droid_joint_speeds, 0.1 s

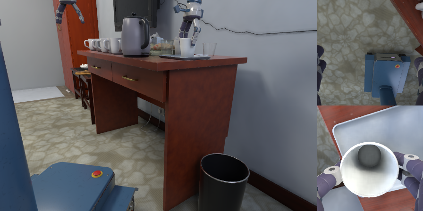R joints 141 63 102 -65 -48 -21, 430 -456 830, -6 10 -99, 86 50 0, 61, tips 0 -41 146, 12 36 147, -12 37 147. L joints 123 0 67 0 -56 90, 659 225 940, 0 0 -100, 0 -100 0, 126, tips 0 75 145, 12 -74 147, -12 -74 147. Torso joints 724. Camera -422 -472 825, 94 15 -32, 17 -99 1

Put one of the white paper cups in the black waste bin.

[0.40, 0.11, -0.10, 0.11, -0.60, -0.03, 0.64, 0.000, 0.000, 0.000, 0.000, 0.000, 0.000, 0.000, 0.000, 0.000, -0.02, 0.00, -0.03, 0.00, -0.01, 0.00, 0.00, 0.000, 0.000, 0.000, 0.000, 0.000, 0.000, 0.000, 0.000, 0.000, 0.000]
